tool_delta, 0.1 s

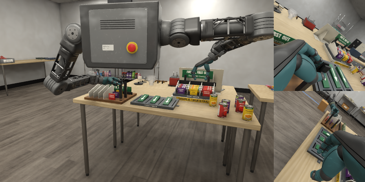R 407 195 1146, 0 100 0, -94 0 35, 49, tips 15 15 124, 21 79 126, 4 79 125, -13 79 122. L -129 279 1375, 88 31 -37, -39 0 -92, 11, tips 15 -34 124, 24 -60 125, 7 -60 125, -10 -41 59. Base. Camera 431, 0 24 97, 100 0 0

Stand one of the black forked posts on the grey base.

R500500500500500500501t500500500i500500500m500500500r500500500 L508500498500500500489t501487496i499506498m499507497r500499498
